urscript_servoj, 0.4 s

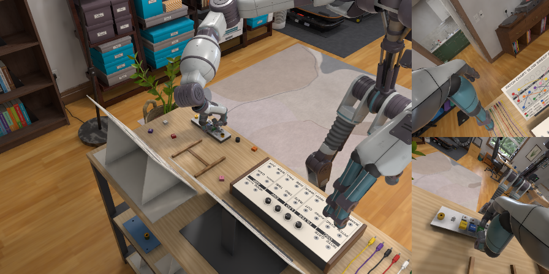R joints 87 40 -96 81 104 -98 -137, 608 -246 31, 0 0 -100, -100 2 0, 3, tips 24 40 133, 27 73 136, 9 54 89. L joints 99 64 -60 88 73 -80 20, 771 487 483, 0 0 -100, -100 0 0, 119, tips 22 14 152, 30 -130 154, 6 -130 154. Torso joints 534. Base. Camera 1186 668 936, -38 -65 -66, -86 52 -1
servoj([1.5143, 0.6952, -1.6765, 1.4211, 1.8174, -1.7116, -2.3932]) # right
rq_move(248) # right
set_thumb([0.024, 0.040, 0.133]) # right
set_index([0.027, 0.073, 0.136]) # right
set_middle([0.009, 0.054, 0.089]) # right
servoj([1.7224, 1.1167, -1.0395, 1.5326, 1.2713, -1.4031, 0.3553]) # left
rq_move(0) # left
set_thumb([0.022, 0.014, 0.152]) # left
set_index([0.030, -0.130, 0.154]) # left
set_middle([0.006, -0.130, 0.154]) # left
set_torso([0.534])
set_base([0.000, 0.000, 0.0000])

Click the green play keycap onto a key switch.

servoj([1.5217, 0.7008, -1.6698, 1.4326, 1.8221, -1.7221, -2.3849]) # right
rq_move(255) # right
set_thumb([0.025, 0.047, 0.130]) # right
set_index([0.028, 0.066, 0.133]) # right
set_middle([0.009, 0.054, 0.084]) # right
set_base([0.000, 0.000, 0.0002])
